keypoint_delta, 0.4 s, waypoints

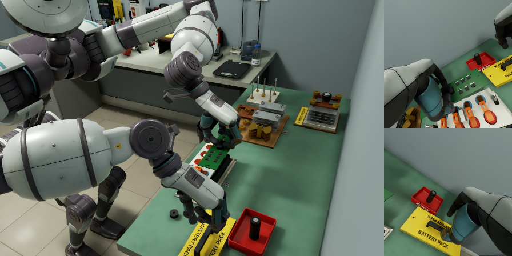R 2 572 470, 0 100 0, 88 0 -47, 23, tips 21 28 153, 22 88 154, 8 55 93. L 66 535 720, 5 100 -2, -91 5 41, 3, tips 25 -40 134, 28 -72 135, 9 -56 79. Base. Camera 674, -3 54 84, 100 5 0

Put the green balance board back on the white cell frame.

R500500501t500500500i500501500m500500500 L495501498505499497497499501t501494498i501507496m500501501 B500500501
